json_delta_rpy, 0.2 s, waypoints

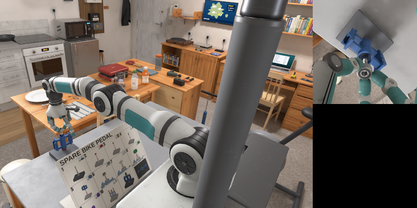R 817 18 1040, 0 0 -100, 21 98 0, 18, tips 0 -18 146, 97 -32 140, 10 13 146, -10 13 147, -98 -32 140. Base. Camera -123 457 1721, 53 -71 -47, -78 -62 7

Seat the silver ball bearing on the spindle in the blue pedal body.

{"arm": {"position": {"x": 0.2, "y": 0.3, "z": -2.3}, "rotation": {"roll": 0.0, "pitch": 0.1, "yaw": 5.5}, "grip": 0.02, "thumb": {"thumb_x": 0.0, "thumb_y": 4.1, "thumb_z": -2.3}, "index": {"index_x": 0.1, "index_y": -0.1, "index_z": -0.1}, "middle": {"middle_x": -1.4, "middle_y": -2.3, "middle_z": -1.2}, "ring": {"ring_x": 2.7, "ring_y": -2.8, "ring_z": -2.0}, "little": {"little_x": -0.1, "little_y": 0.1, "little_z": -0.1}}, "base": {"forward": 0.0, "left": -0.1, "turn_left": 0.0}}
